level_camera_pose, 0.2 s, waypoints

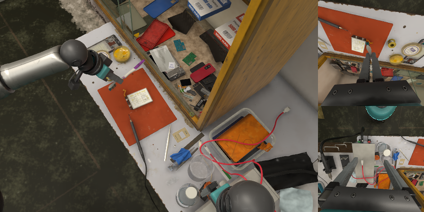R 146 655 30, 0 100 0, -51 0 86, 80. L -120 791 449, 38 91 18, -71 16 69, 5. Camera 878, 2 91 41, 100 -2 0
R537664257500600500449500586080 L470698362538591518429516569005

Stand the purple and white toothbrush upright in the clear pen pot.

R536664257 L473692359538592511422525558001
